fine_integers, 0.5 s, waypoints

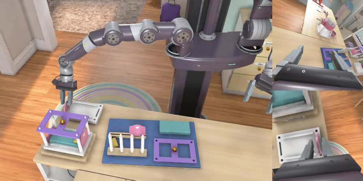R 173 -771 69, 41 -13 -90, -29 -96 0, 30. L 450 69 268, 67 -52 -53, -41 -85 32, 94. Base. Camera 1100 -484 1007, -72 6 -69, 8 100 0
17336,-77088,6906,29675,-4391,6741,2980,44952,6928,26778,23692,-3211,11409,9400,0,0,0

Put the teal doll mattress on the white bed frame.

17538,-76997,8451,29676,-4390,6741,2980,45013,6889,26782,23596,-3237,11368,9400,5,54,-3
